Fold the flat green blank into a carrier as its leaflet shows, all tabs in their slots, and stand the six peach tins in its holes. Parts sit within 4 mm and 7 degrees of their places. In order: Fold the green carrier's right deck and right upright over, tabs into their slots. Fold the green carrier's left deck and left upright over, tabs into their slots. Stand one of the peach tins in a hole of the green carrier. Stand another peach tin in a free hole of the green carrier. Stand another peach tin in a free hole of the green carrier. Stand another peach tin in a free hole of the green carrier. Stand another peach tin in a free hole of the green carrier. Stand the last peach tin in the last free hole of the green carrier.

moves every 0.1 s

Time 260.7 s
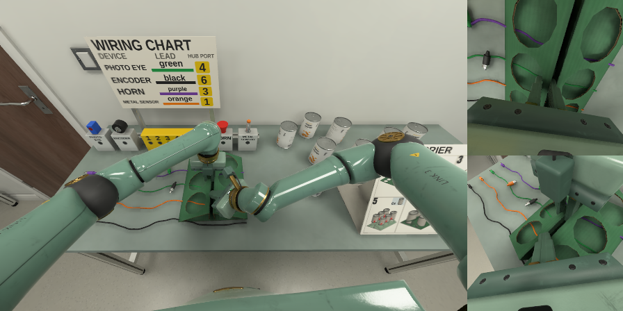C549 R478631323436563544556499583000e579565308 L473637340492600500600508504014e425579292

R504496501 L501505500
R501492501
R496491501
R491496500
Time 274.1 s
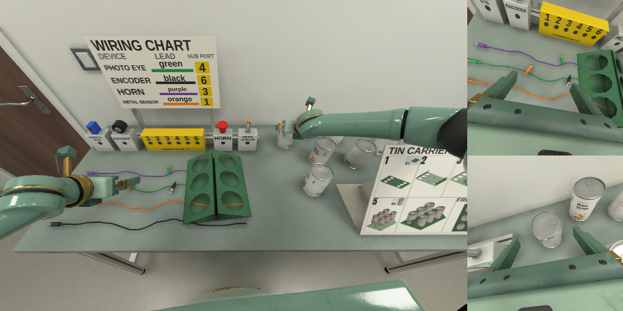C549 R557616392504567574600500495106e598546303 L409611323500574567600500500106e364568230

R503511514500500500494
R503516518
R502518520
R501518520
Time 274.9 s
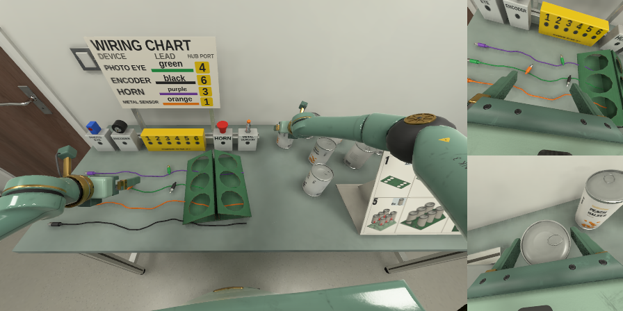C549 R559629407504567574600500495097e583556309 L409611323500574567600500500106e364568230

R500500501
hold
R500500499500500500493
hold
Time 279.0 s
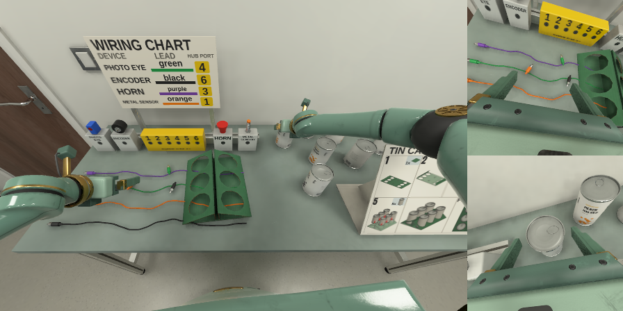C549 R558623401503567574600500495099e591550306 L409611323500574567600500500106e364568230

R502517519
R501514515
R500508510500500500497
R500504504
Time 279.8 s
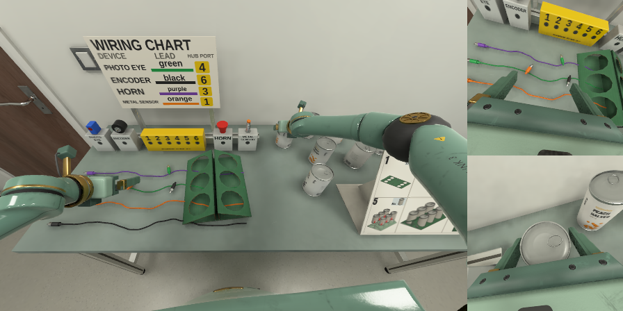C549 R558629407503567574600500495090e582555309 L409611323500574567600500500106e364568230

hold
R500499499500500500460
R500499499500500500460
R500500500500500500490
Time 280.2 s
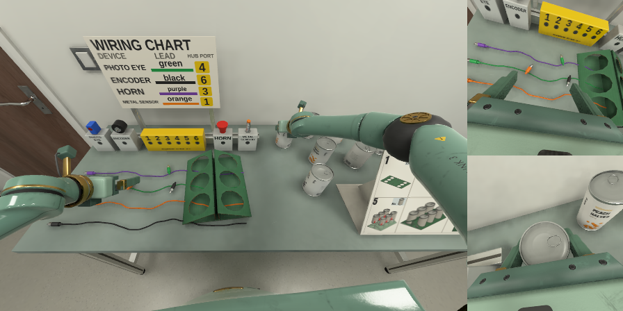C549 R558629407503567574600500495074e582555309 L409611323500574567600500500106e364568230

R500500500500500500490
R500500500500500500490
hold
R500497500
R500485500
R499469498
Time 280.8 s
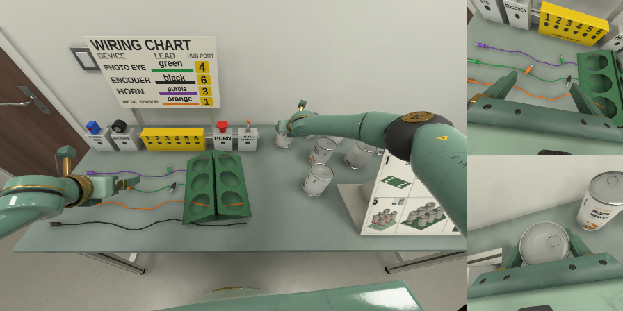C549 R558627407503567574600500495074e583554309 L409611323500574567600500500106e364568229

R493458490501499500500
R485456481501496500500e521469495
R475469472500492500500
R468484464500490500500
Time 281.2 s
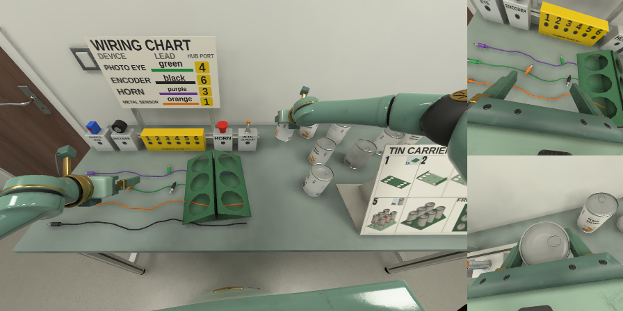C549 R552611399499567574600500502074e592542307 L409611323500574567600500500106e364568230

R465494460500489500500
R464496459500489501500
R463497457500489501500
R463497457500489500500
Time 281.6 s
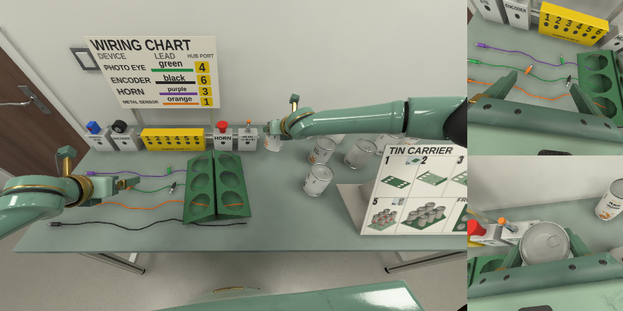C549 R536610382487567573598500518074e597541304 L409611323500574567600500500106e364568230

R463496457500489500500
R463496458500488501500
R465496459500488501500
R468496462500489500500
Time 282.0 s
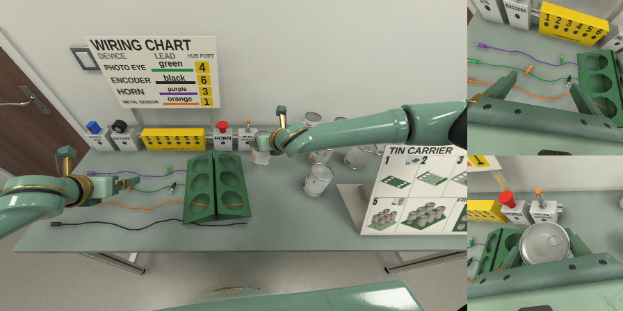C549 R520609363475567570594500534074e597542304 L409611323500574567600500500106e364568230

R476497471500492500500
R484497481500495501500
R492498491
R498498497500499500500
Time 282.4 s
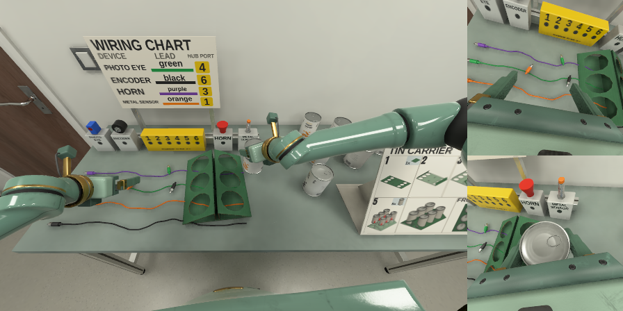C549 R513609355469567567591500542074e595543305 L409611323500574567600500500106e364568230

hold
R500498499
hold
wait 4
R501498498
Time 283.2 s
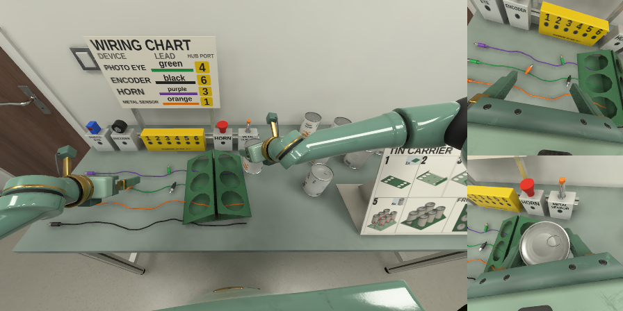C549 R513608355469567567591500542074e595543305 L409611323500574567600500500106e364568230

hold
hold
hold
R485499503
R470499506
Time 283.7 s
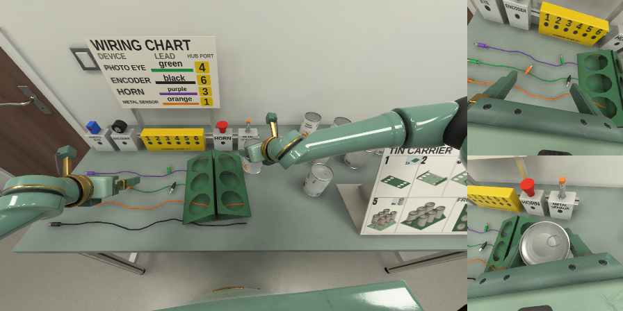C549 R510608355469567567591500542074e593543306 L409611323500574567600501500106e364568230

R458498508e459499518
R453498509
R451498510
R451498510
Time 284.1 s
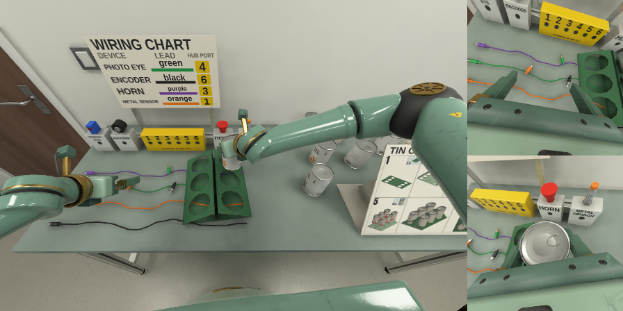C549 R491608359469567567591500542074e574543313 L409611323500574567600500500106e364568230

R450497509
R452497509
R453497509
R458498508
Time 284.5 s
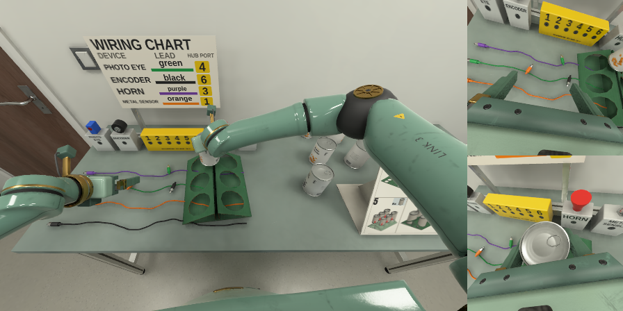C549 R469608364469567567591500542074e553546315 L409611323500574567600501500106e364568230

R468498505
R479499503
R490509501
R498520500
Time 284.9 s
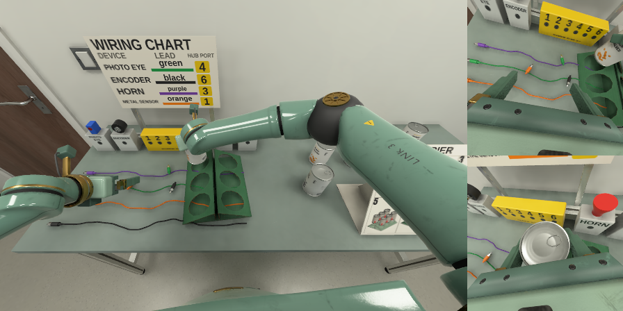C549 R459610366469567567591500542074e542548313 L409611323500574567600500500106e364568230

R502525500
R504526500
R504524499
R504521499
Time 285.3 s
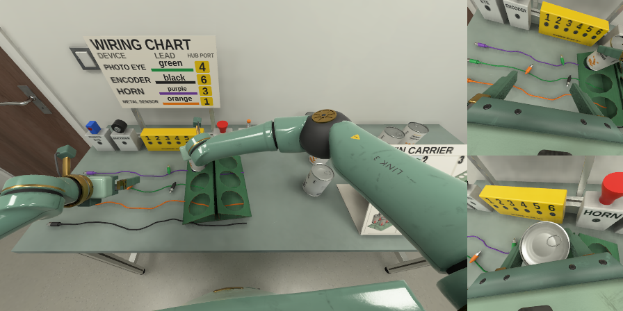C549 R459621367469567567591500542074e541556311 L409611323500574567600500500106e364568230

R503518499
R501514498
R500507499
R500502499500500500519
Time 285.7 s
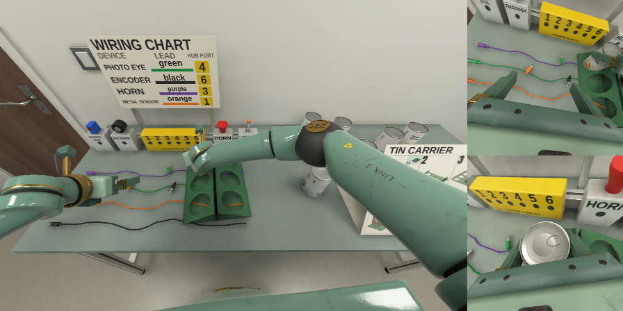C549 R460628367469567567591500542074e540560310 L409611323500574567600500500106e364568230

hold
hold
hold
R501497499
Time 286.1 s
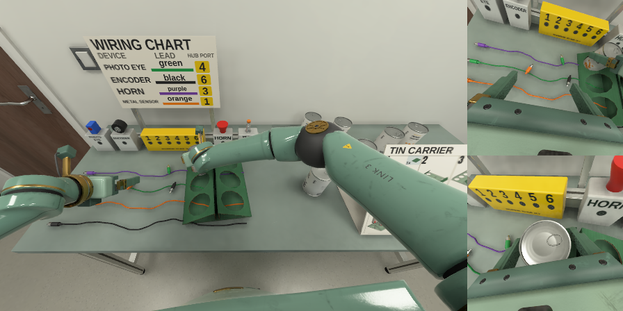C549 R460628366469567567591500542093e540560310 L409611323500574567600500500106e364568230

R502486497
R504473494e510480507
R507462491e515472508
R513459491500501500500e519471508
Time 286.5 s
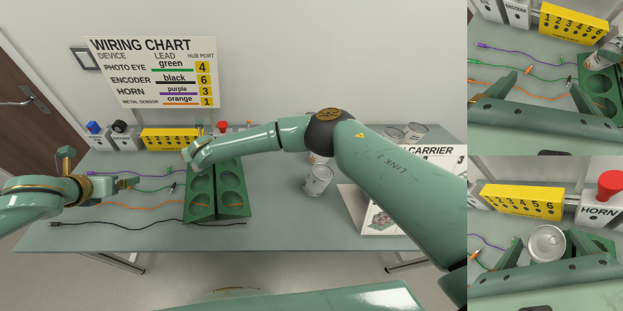C549 R462618364468567567591500542093e544553313 L409611323500574567600500500106e364568230

R528472495499507500500
R543489500499513500503
R552498503499516500500
R555501504498517500500
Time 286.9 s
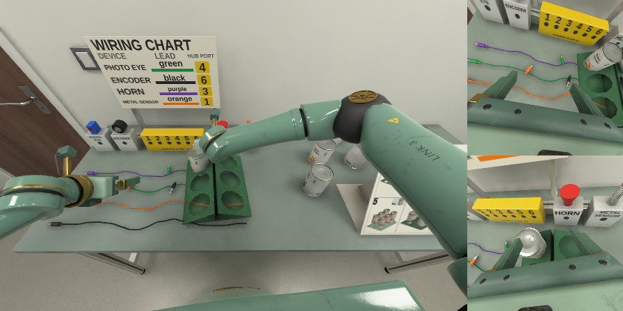C549 R478611364479567571596501527096e557547315 L409611323500574567600500500106e364568230

R554502503498517500500
R554502503499517499500
R554502503499516499500
R555502503498516500504e528495496
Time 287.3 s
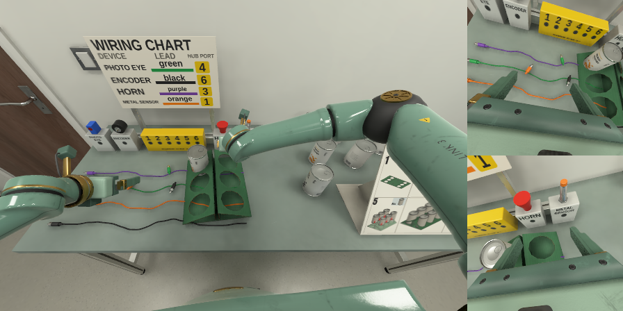C549 R501611365497569572600502503096e570547314 L409611323500574567600500500106e364568230

R555503503498517500500
R554503502498517500503
R555502502498517500500
R555502502499517500500
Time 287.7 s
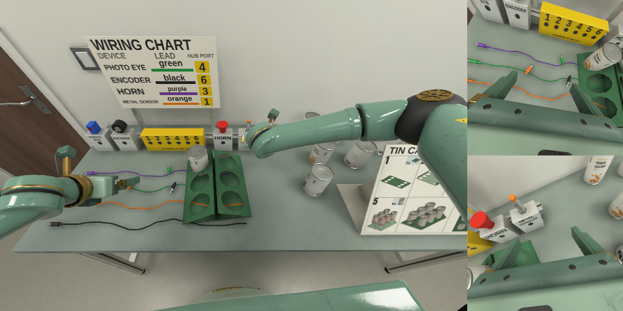C549 R525612366514571569598502478101e583545311 L409611323500574567600500500106e364568230

R554502502499516499500
R555503501498516499500
R553502501498516500503
R553502501499516500504e521495489
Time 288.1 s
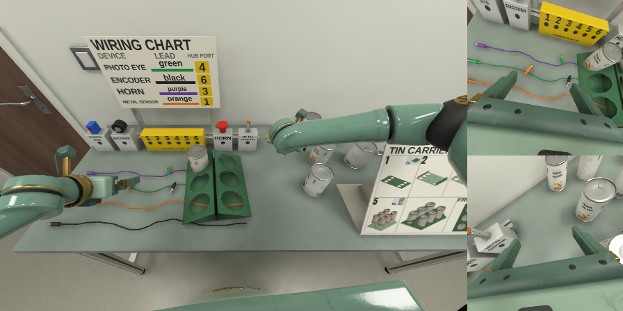C549 R549613367530573562590501456104e594545306 L409611323500574567600500500106e364568230

R553502501499517500500
R552501501498517500500
R550502500498515500500
R547501501499514500500
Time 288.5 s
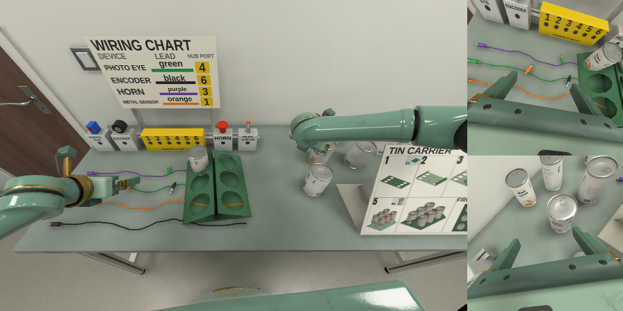C549 R572614367543574552576501435105e602544301 L409611323500574567600500500106e364568230

R537501500499511500500
R524500500499508500500
R512500500
hold
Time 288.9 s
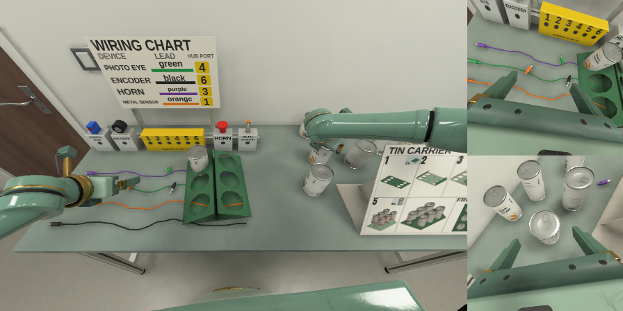C549 R584615367549575545567500426105e605544298 L409611323500574567600500500106e364568230

hold
R500499500
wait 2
R506506504500500500497
R511513508
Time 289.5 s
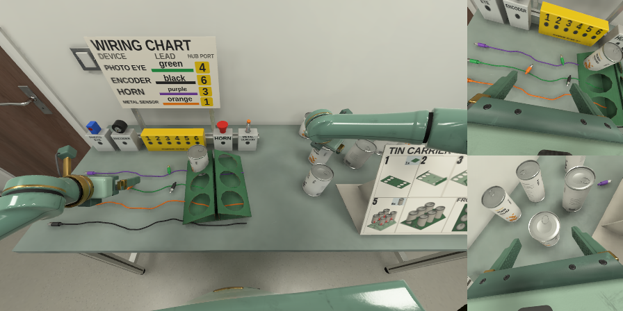C549 R586617369549575545567500426102e605545298 L409611323500574567600500500106e364568230

R514517511
R515519512500500500496
R514520512
R513519511501500500500
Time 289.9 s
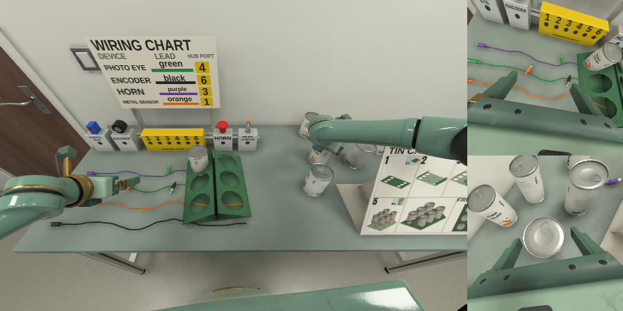C549 R592626374550575544567500426098e604549299 L409611323500574567600500500106e364568230

R510514509
R506510506
R503505502
R501501500
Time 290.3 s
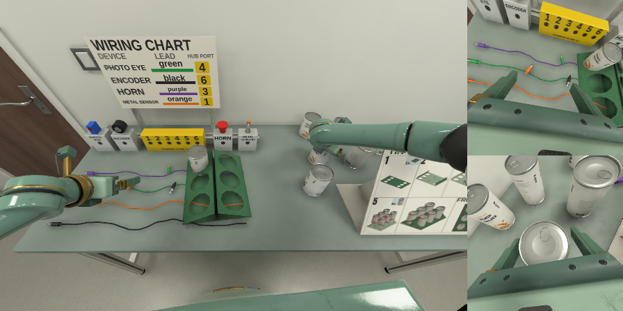C549 R594629376550574545567500426098e602552300 L409611323500574567600500500106e364568230

hold
R500499500500500500492
hold
hold
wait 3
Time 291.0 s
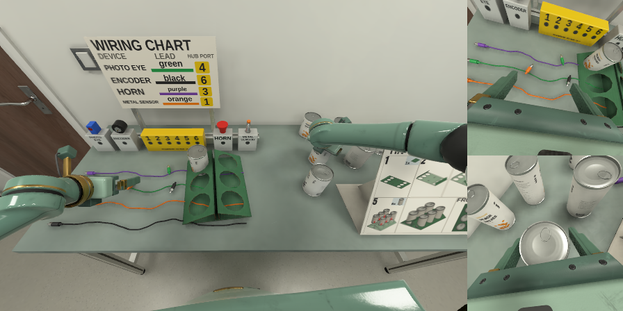C549 R594629377550574545567500426090e602552300 L409611323500574567600500500106e364568230

hold
hold
R500499499500500500460
R500499499500500500460
R500500500500500500490
